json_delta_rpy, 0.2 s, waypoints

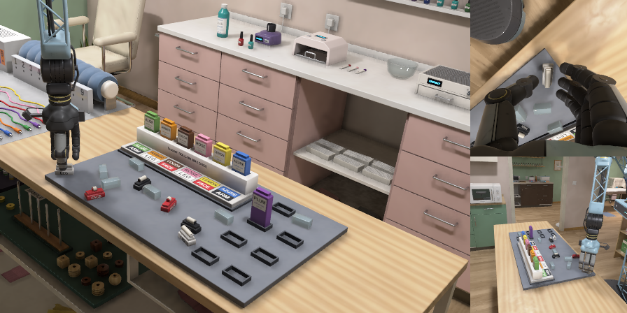R 434 402 910, 1 3 -100, 30 95 3, 37, tips 0 -32 176, 30 29 178, 0 29 178, -30 28 178. Camera 172 -1129 1692, 43 79 -44, 89 -44 8

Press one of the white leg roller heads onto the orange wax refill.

{"arm": {"position": {"x": -0.7, "y": -0.2, "z": -15.2}, "rotation": {"roll": 0.1, "pitch": -0.1, "yaw": 0.0}, "grip": 0.11, "thumb": {"thumb_x": 0.0, "thumb_y": 12.1, "thumb_z": 0.0}, "index": {"index_x": 0.0, "index_y": -11.0, "index_z": 0.0}, "middle": {"middle_x": 0.0, "middle_y": -11.5, "middle_z": 0.0}, "ring": {"ring_x": 0.0, "ring_y": -11.5, "ring_z": 0.0}}}
